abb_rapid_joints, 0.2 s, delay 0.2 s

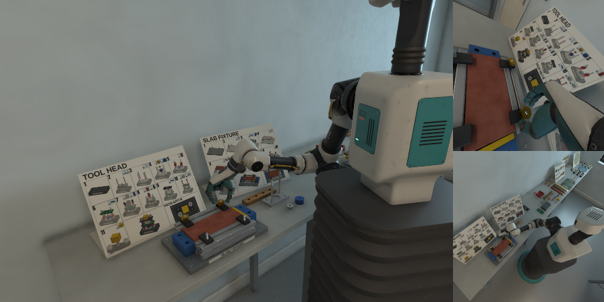R joints -9 32 119 16 -72 28, 402 -360 99, 0 0 -100, 98 -20 0, 37, tips 15 21 124, 24 73 125, 6 73 125, -10 40 66, -22 40 59. Torso joints 461. Base. Camera 489 625 664, -11 -93 -35, -99 13 -4
MoveAbsJ [-9.5,32.0,119.2,15.9,-72.2,27.7], vmax, fine, tool0;
g_MoveTo 36.8;
Set_thumb [14.6,20.8,123.9];
Set_index [23.5,72.6,125.3];
Set_middle [6.3,72.7,125.3];
Set_ring [-10.1,40.2,65.9];
Set_little [-22.0,39.9,58.9];
Set_torso [461.3];
Set_base [0.0,0.0,0.0];

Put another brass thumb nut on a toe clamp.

MoveAbsJ [-3.4,35.2,126.9,20.9,-82.8,26.9], vmax, fine, tool0;
g_MoveTo 37.2;
Set_thumb [14.7,20.8,123.9];
Set_index [23.3,72.8,125.3];
Set_middle [6.4,73.1,125.3];
Set_ring [-10.1,39.9,65.6];
Set_little [-21.0,38.9,59.6];
Set_base [0.1,-0.1,0.0];
